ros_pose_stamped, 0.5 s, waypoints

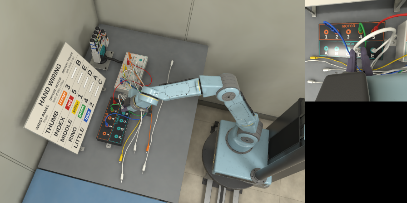R 706 101 103, 63 13 -77, 19 -98 -1, 10. Base. Camera 468 594 1296, 9 -43 -90, -97 -23 1
pose: {position: {x: 0.7065, y: 0.1014, z: 0.1028}, orientation: {x: -0.936, y: -0.089, z: -0.338, w: 0.037}}
gripper: {position: 0.0103}
base: {forward: 0.0000, left: 0.0000, turn_left: 0.000}

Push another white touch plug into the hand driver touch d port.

pose: {position: {x: 0.7059, y: 0.1014, z: 0.0843}, orientation: {x: -0.934, y: -0.092, z: -0.344, w: 0.034}}
gripper: {position: 0.0053}
